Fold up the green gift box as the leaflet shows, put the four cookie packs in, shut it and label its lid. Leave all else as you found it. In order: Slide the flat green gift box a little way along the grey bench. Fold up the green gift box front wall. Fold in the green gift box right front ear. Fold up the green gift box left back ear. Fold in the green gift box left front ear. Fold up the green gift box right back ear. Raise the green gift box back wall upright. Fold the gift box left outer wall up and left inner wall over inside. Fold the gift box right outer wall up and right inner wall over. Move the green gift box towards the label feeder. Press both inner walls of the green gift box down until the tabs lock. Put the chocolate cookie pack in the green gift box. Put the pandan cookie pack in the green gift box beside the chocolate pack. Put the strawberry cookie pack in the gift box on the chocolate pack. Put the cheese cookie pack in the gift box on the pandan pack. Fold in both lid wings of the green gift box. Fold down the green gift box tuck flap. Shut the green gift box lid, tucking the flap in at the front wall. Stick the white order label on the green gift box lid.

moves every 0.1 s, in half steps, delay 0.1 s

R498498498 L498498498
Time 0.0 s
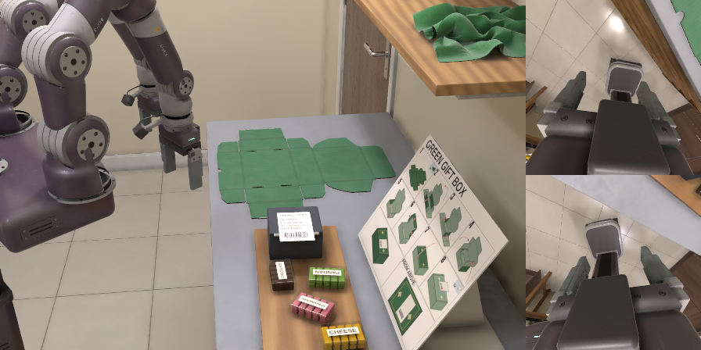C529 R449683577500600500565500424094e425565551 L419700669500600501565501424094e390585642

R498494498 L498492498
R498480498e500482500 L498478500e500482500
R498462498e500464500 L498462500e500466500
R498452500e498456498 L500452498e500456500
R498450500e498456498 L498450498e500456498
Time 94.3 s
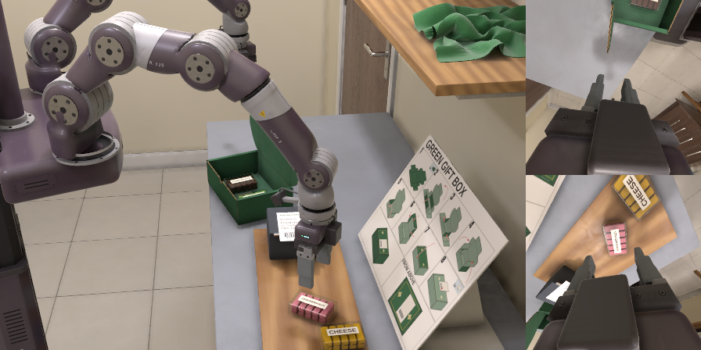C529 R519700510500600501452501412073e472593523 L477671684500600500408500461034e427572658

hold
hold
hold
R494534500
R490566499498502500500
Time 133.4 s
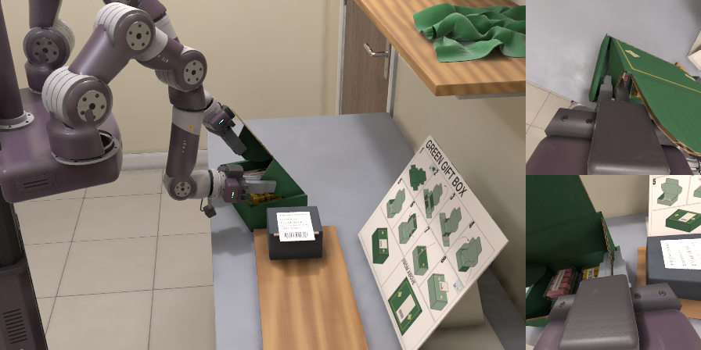C529 R500698595593522531531504405006e452617582 L480697640556583506543478413009e415587632

L478492497504508500500
L462482496510514501504
L454478493510514501500
L454478491506510504506
L466474502501506514500
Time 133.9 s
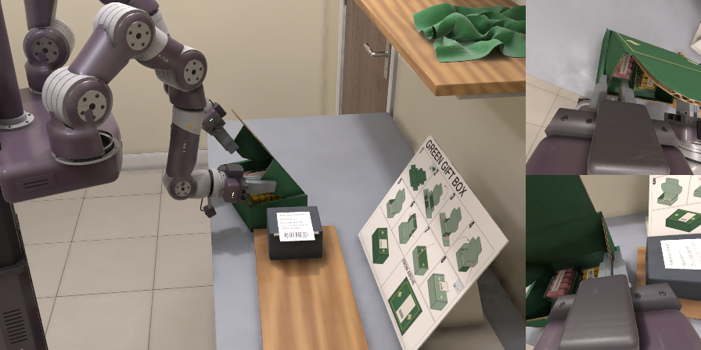C529 R500698595592522531531504405006e452617582 L472693639556583506535483408030e409582632

L475472519501504524500
L478470527500502528500
L478468529502500530500
L481474525502500526500
L489486513499500516500
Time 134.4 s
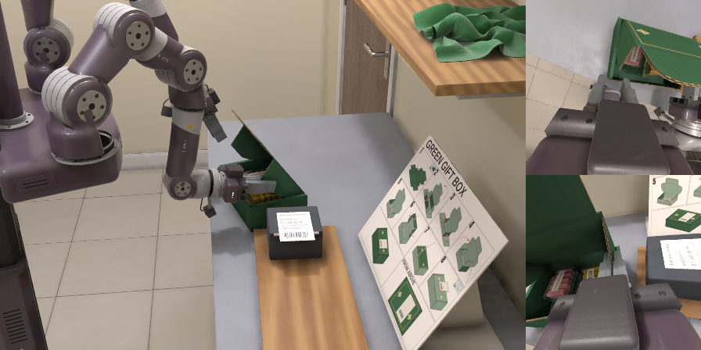C529 R500698595592522531531504405006e452617582 L466686644539592506535491407030e410572634

Le543478513
L498498502500500500510
L497492522497500518500
L495480550491500546500
L505468556495524548509
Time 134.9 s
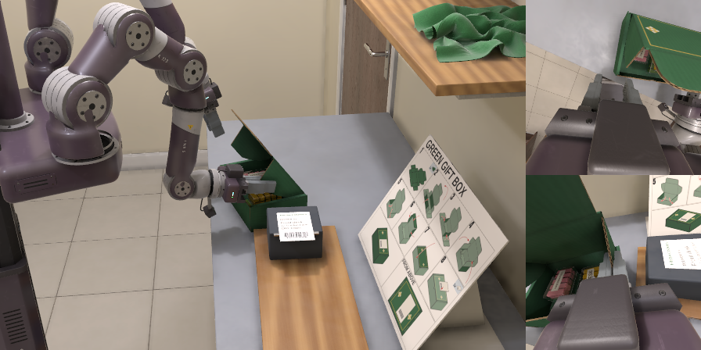C529 R500698595592522531531504405006e452617582 L464684649522597504536496407040e415570639

L522462541502566526500
L533462526506594508509
L535460522506602502500
L541462516508604498506
L552466505508604494500
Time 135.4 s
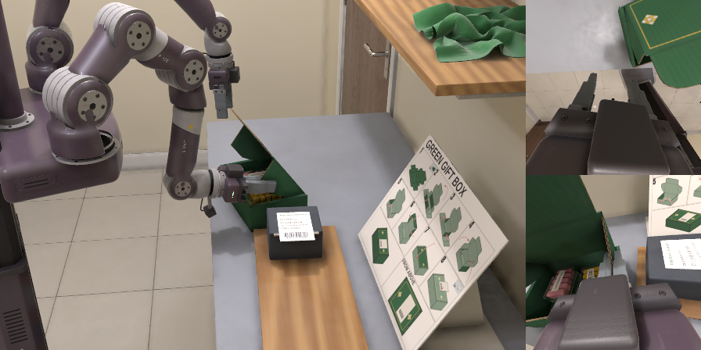C529 R500698595592522531531504405006e452617582 L470675658505600501476502403058e419570643

L560470493508602492506
L563472488510596493500
L549480489508574492500
L524490493504540494500
L506496496502514498500
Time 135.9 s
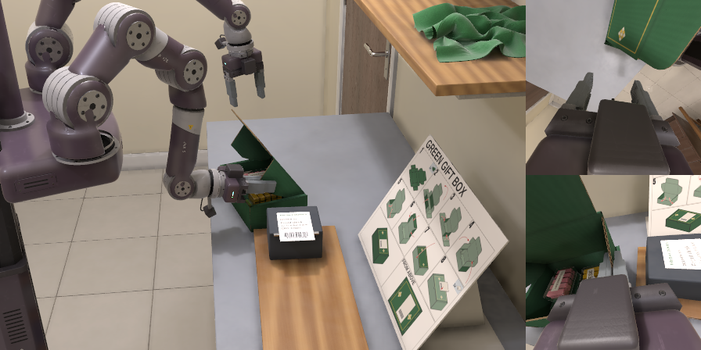C529 R500698595592522531531504405006e452617582 L486668658511599502409511461070e424571641

hold
hold
L508490462498498498500
L518482427496498498500
L521484411496500500500
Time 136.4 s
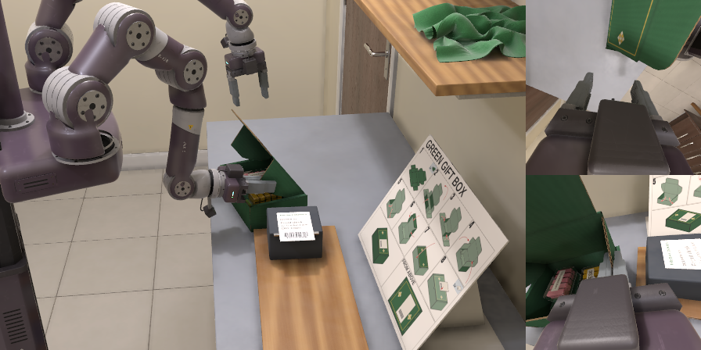C529 R500698595592522531531504405006e452617582 L488667655512599502408512464070e424571640

L521492411
L519498411498500500500
L513504417
L491520441
L468534470
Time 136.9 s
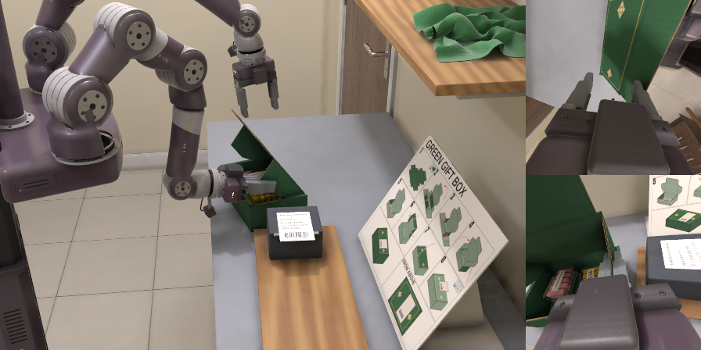C529 R500698595592522531531504405006e452617582 L494665631512599501408511463070e427572629

L465546486
L470558492
R500496502500500502500 L488562497
L502558502500500496486
L496522502499500476500
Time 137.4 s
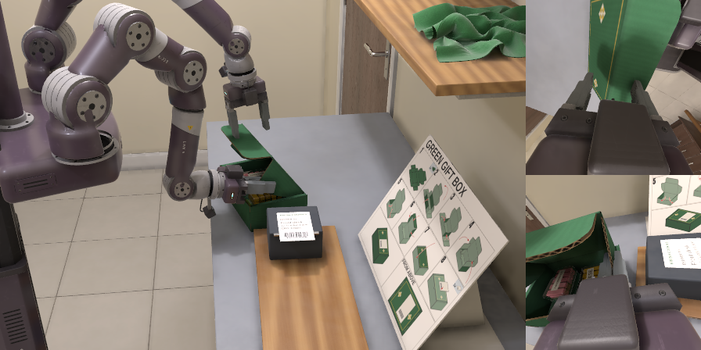C529 R500698595592522531531504405006e452617582 L488678626512599500408511463070e427575626

L484482499498498458500
L482474497500498466500
L488488499499500486500
hold
L500502500500500500500
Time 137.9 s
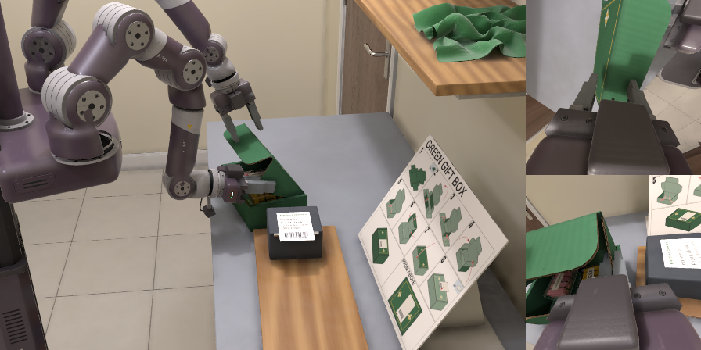C529 R500698595592523531531504405006e452616582 L486677625534594499413532463056e420571627

hold
hold
R496496498500500500514 L496504502
R490496495 L494508502502502500500
R461490486 L494508500
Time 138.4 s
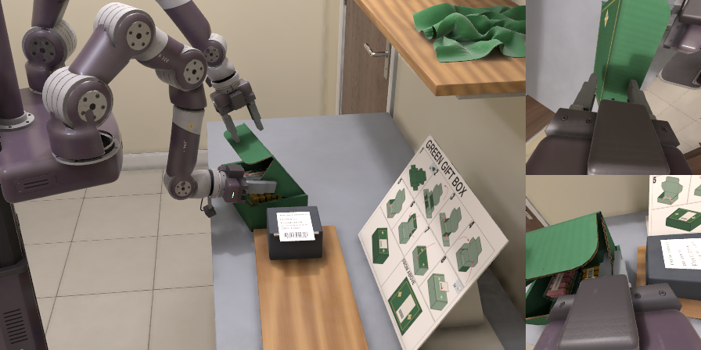C529 R500698595592523531531504405010e452616582 L486678625534594499413531463056e419571626

R431486474
R439486472
R472492472500500500489
R528496460496492508500
R577496446491484520500
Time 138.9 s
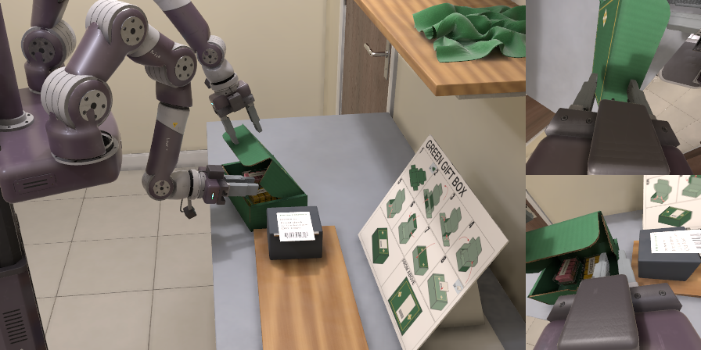C529 R490695588591524532532504405008e452614578 L485678625534594499412532464056e420572626

R605498452482490541500
R614500471466500560500 L500498498500500498500
R589494489460502574500 L494502500
R540486500463500582500 L488510501
R512482503467500586491e496438498 L484514499e516494499
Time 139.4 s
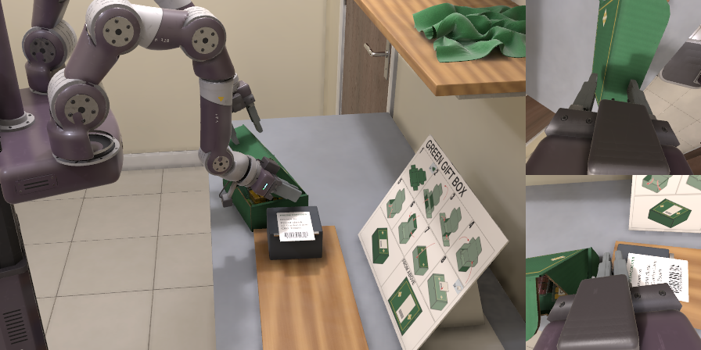C529 R516696580565572525536499407008e464583562 L485679625534594499412532464056e420572626

R508484502467502584500 L486514497
R510484501467502582500 L488516495
R511488519472476565500 L488520497
R516490537480428529500 L488520497
R519496549492396508500 L486520495498500500500
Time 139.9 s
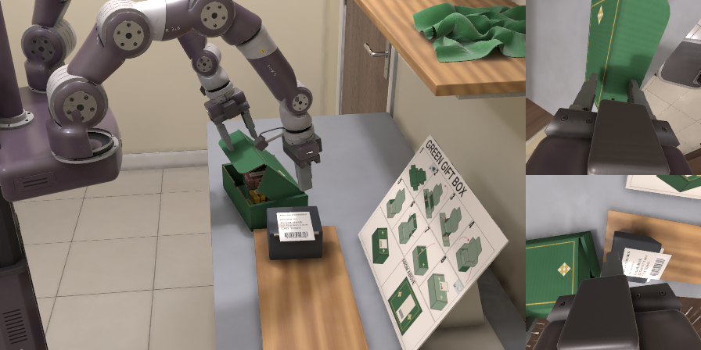C529 R520692583505600502550499413000e471585566 L482684624534594499412532464056e422572625

R519498551496388500500 L484520495
R518504567496386494500 L488516497
R517514593499388486500 L494508500
R511524617503396482500
R501530628505414480500
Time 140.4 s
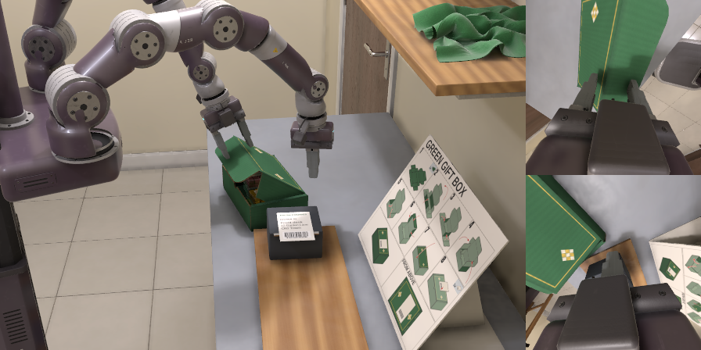C529 R525694603508600503600492501000e472595577 L479688623534594498412531463056e423574625

R489536630507442480500
R475542627509474484500
R474536597511494491500
R483520553
R493506518
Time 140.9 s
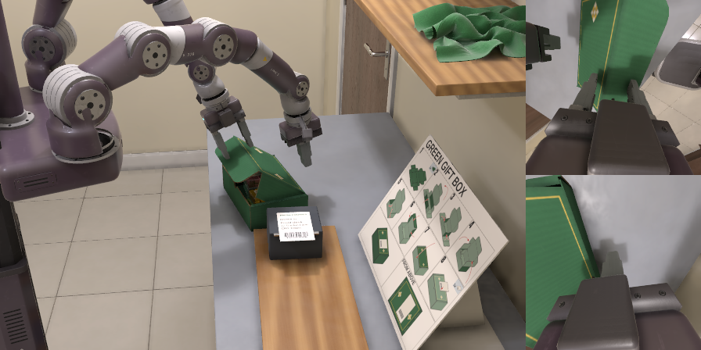C529 R522703631517598512591480535000e467606589 L479688623534594498412531463056e423574625

hold
hold
R498498500
hold
R492504500
R484516499
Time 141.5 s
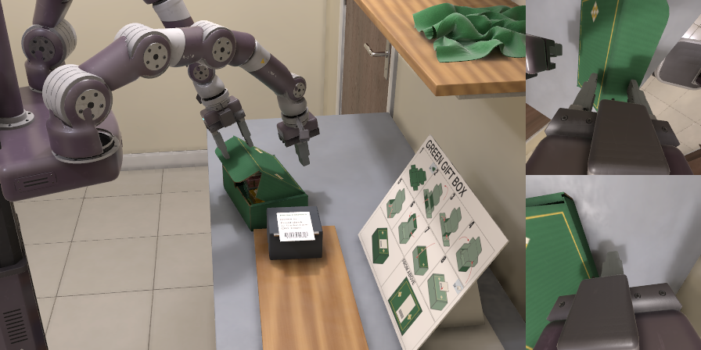C529 R521704634517597514591479535000e467607590 L479688623534594498412531464056e423574625

R478524499502500500500
R476526497
R472522494 L502506500
R471514490500502500500 L508516502
R475508489 L514524505502502498500
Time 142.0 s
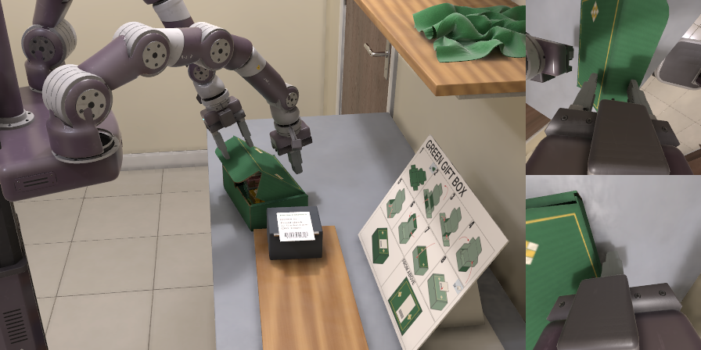C529 R516710633517597515591478534000e465608591 L479688623534594498412531464056e423574625

L514528505
L516524505
L518524507
L514518505
R494500498
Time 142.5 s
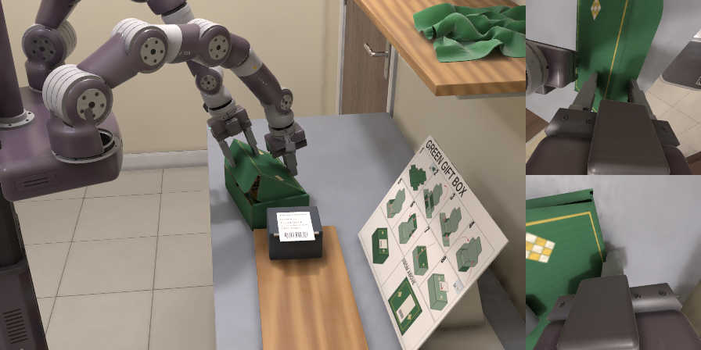C529 R513711632518597515592478533000e464606591 L483695625534594499412531464057e428581626

hold
hold
L506506502502500498500
L510512505502502498500
L506516502
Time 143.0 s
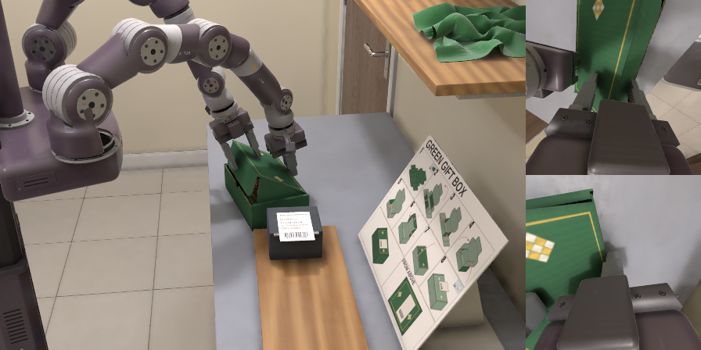C529 R513711632518597515592478533000e464606591 L484697625534594499412531465057e429582626

L498520502
L494520500
L492522500
L494516500
L496508500
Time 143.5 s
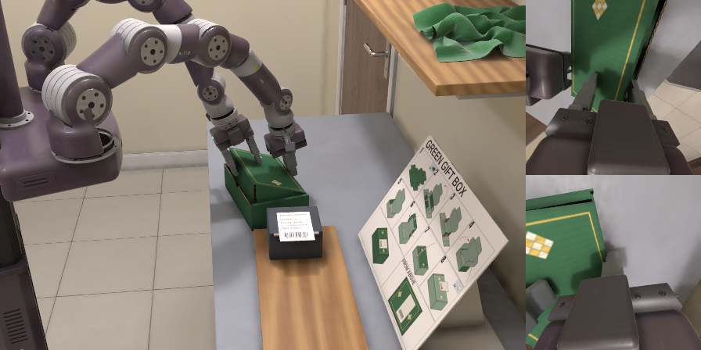C529 R513711632518597515592478533000e464607591 L484702625535594499412533466057e431586626

hold
hold
L486506495500498502527
L475512491
L477516491
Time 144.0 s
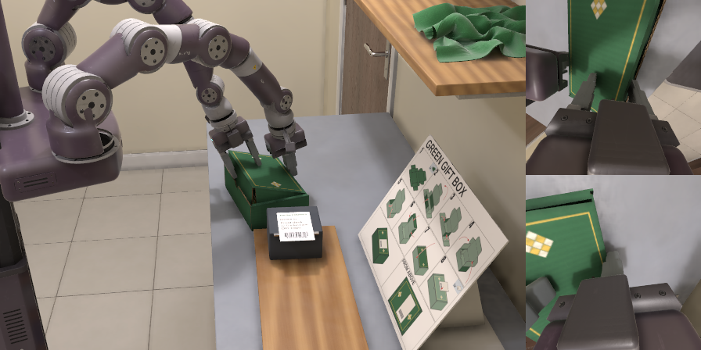C529 R513711632518597515592478533000e464606591 L483703625535594499412532466075e431587626

R496498498 L484518493500500500500
L488514493
Le472522500
Le470518500
Le470518502
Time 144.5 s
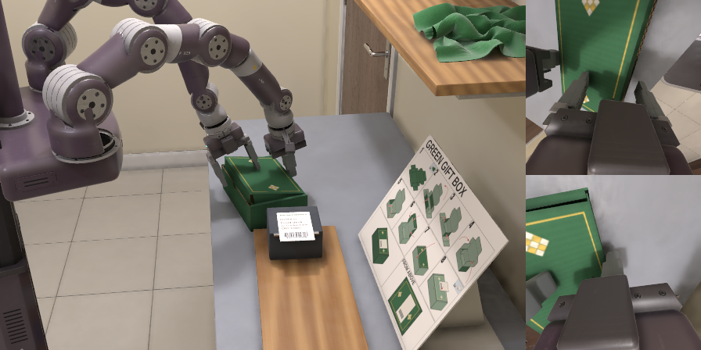C529 R513712632517597514592479534000e464606591 L480706624535594499412533465085e431588625

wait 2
L494512496
L494522496
L494526496
L496522496
L496512498
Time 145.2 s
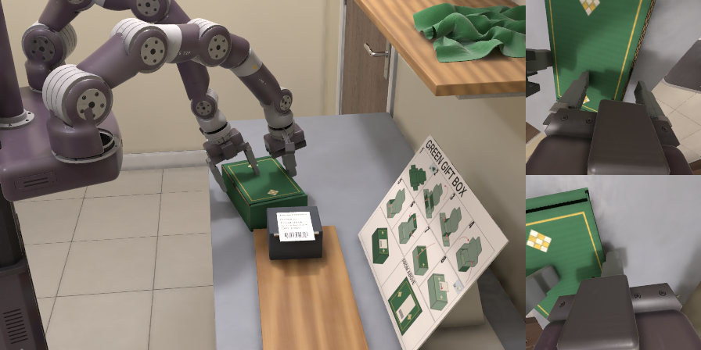C529 R513712632517597514592479534000e464606591 L480711624535594499412533465085e433592625

R500490496 L494500498
R507450484500502500500 L492470496
R512412465500508502510 L490436497500500504484
R512420423498522506507 L497424516502500506500
R513450387497536510507 L500430540503500512475e477454525
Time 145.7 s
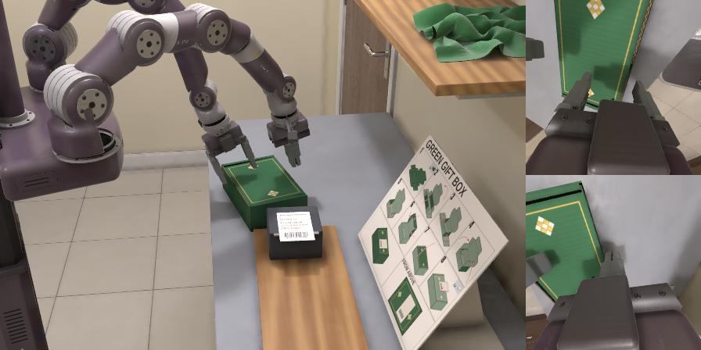C529 R515700627517598514593479529006e464598588 L479703624534594499411531466069e430587625

R515470375497544512500 L505438554505500516500e480466531
R517474379497552512500 L509442561503498518483
R512482403501570510500 L510442563503498518500
R506490424508590508500 L508442565503500518483
R504492434510600507500 L504440564501500518500
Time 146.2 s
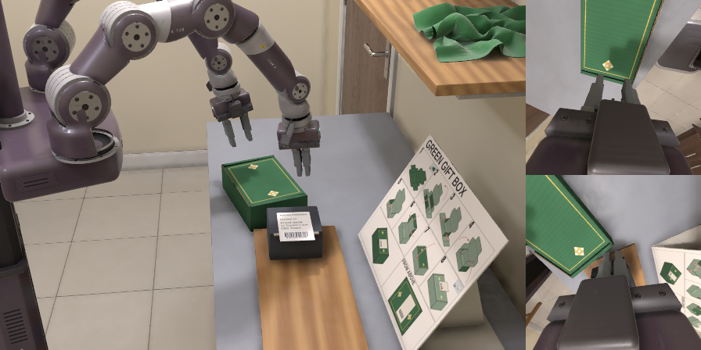C529 R519693597513599507597489477008e468585573 L481687639519598502408519466021e426576632

R502492438510602507504 L504442564499500516482
R504492438510600505500 L506442564499500516500
R506492438510600505505 L507444558499500516500
R505492440512598505500 L504466536499500510500
R503492440512600505500
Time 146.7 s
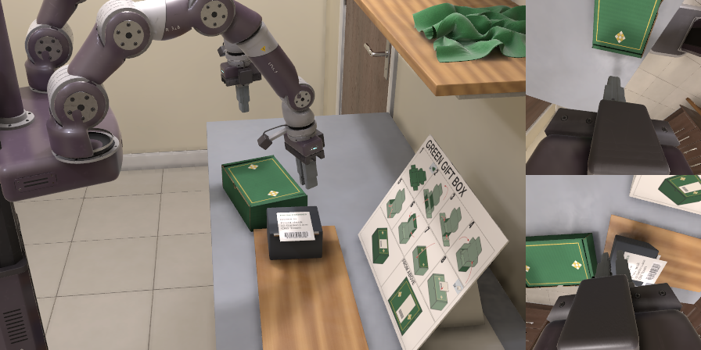C529 R521691579513599505528501404013e469580562 L482672656504600500406504465000e426572642

R504490438512600503500
R504490438510600503500
R505490440510600503500
R505492446512592501507
R498496466511558491500
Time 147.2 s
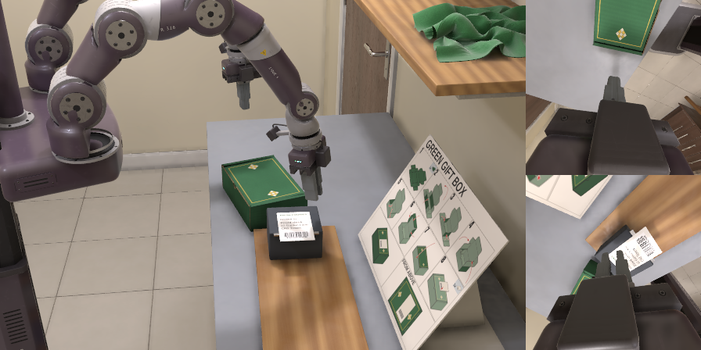C529 R523689564514599503446510416013e470578555 L482672656504600501406504465000e426572642

R491496487507520480500
R486496497505502474500
R486496501504498472500
R486496501504498472500
R488494499505500474500 L498498500
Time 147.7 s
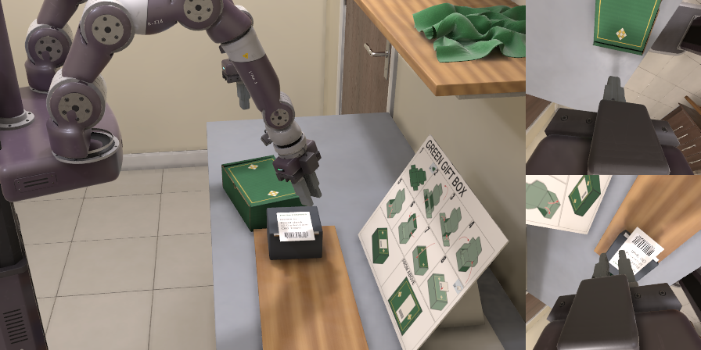C529 R520688561537593506438530428020e464574551 L482672656504600501406504465000e426572642

R490494497505500474500
R488498493503500476505
R488500493501500478500
R490498499503500480500
R490498501505500480500
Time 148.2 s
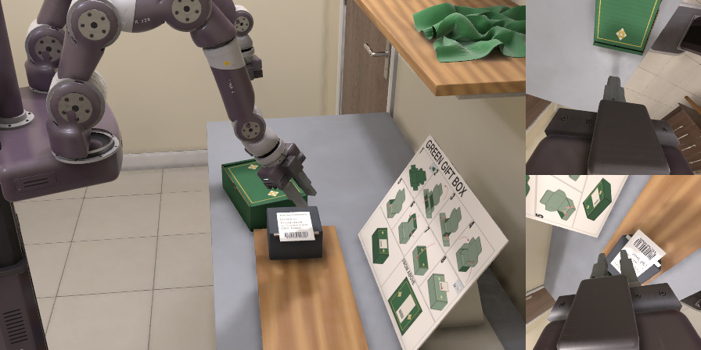C529 R518687560556582509446545429025e460575550 L482672656504600501406504465000e426572642

R490498501505500480500
R490498499503500482500
R492498500503498482500
R492498500503498480500
R490498497503500480500
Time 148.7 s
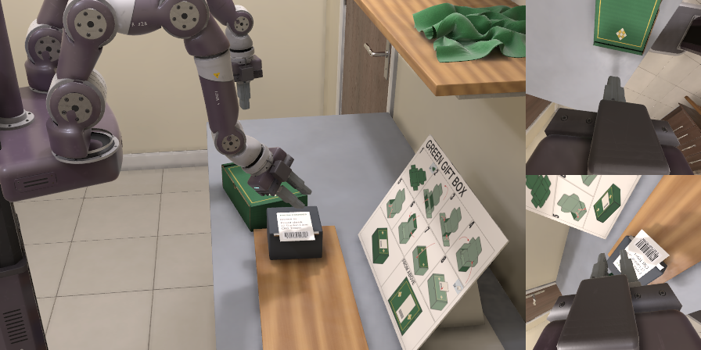C529 R516687560568572513454555430025e459578550 L482672656504600501406504465000e426572642

R488496497503500482500
R488496495507500482503
R483494475525490481500
R474494456543480484500
R465492446553474489500
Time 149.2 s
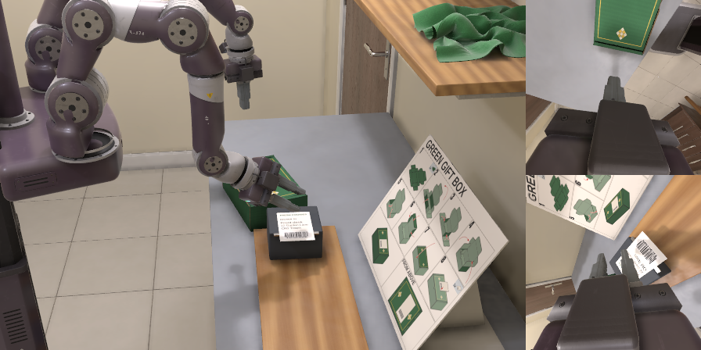C529 R512686555579555529470575441028e460585538 L482672657504600501406504465000e426572642

R460490438565468492500
R456488431573464492500
R463492446569468482500
R474496466562478470500
R485498485541488476500
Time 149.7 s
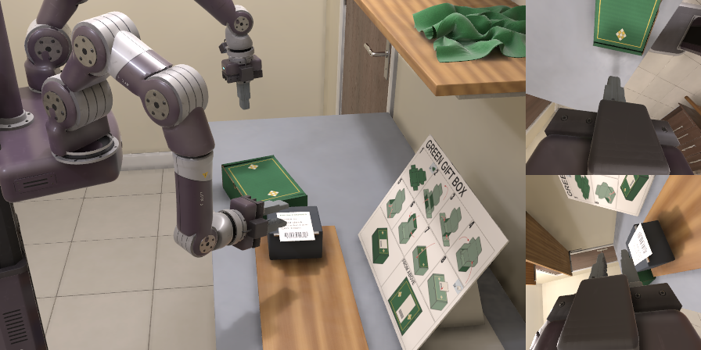C529 R504684542570516570492599486028e459602506 L482672656504600501406504465000e426572642

R492500496519494489500e467552510 Le502500500
R496498502506498496500 L496498504
R494496502
hold
hold
